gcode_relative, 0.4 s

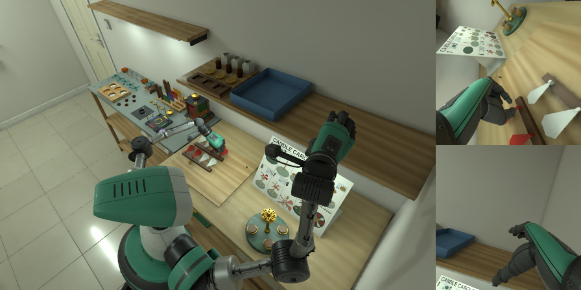R 465 -303 676, 63 44 -64, 73 -4 68, 96, tips 15 -12 123, 21 106 124, 4 106 125, -13 107 122, -28 104 102. L 588 315 70, 21 3 -98, -11 99 1, 2, tips 15 -34 124, 16 -59 125, 6 -44 74, -10 -40 66, -21 -39 60. Base. Camera -23 -514 1133, 43 58 -70, 75 -66 -9

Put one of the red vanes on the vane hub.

T2 G91 G1 X-0.5 Y0.0 Z-25.7 A0.1 B-0.5 C-0.5 S2.2
